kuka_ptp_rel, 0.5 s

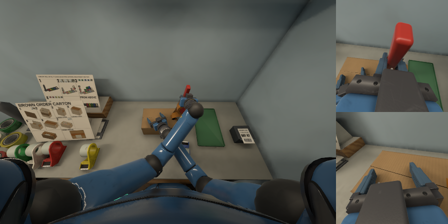R joints -33 6 90 -8 -25 9, 592 101 121, 82 46 -34, 49 -87 0, 94. L joints -45 28 98 -42 -82 30, 613 -104 309, 86 9 -49, 2 -99 -14, 27. Torso joints 755. Base. Head 0 52. Camera 102 0 814, 62 0 -79, 0 -100 0

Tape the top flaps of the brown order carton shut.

R: PTP_REL {A1 -0.03, A2 0.03, A3 -0.04, A4 -0.07, A5 0.00, A6 0.06}
L: PTP_REL {A1 4.61, A2 -4.30, A3 8.42, A4 5.88, A5 0.18, A6 -1.78}
L: GRIP(0.0)
